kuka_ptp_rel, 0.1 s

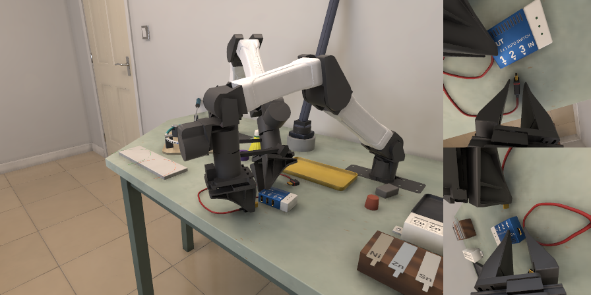R joints 59 29 106 6 94 -108, 381 121 29, 39 50 -77, -13 -80 -58, 27. L joints 23 55 49 81 90 -10, 454 141 17, -7 4 -100, 55 84 -1, 28. Camera 894 504 367, -65 -67 -35, -71 70 -1

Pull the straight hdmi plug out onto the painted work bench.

R: PTP_REL {A1 0.00, A2 -0.08, A3 0.00, A4 0.00, A5 0.00, A6 0.00}
R: GRIP(27.2)
L: PTP_REL {A1 0.00, A2 -0.75, A3 -0.12, A4 0.33, A5 0.05, A6 0.00}
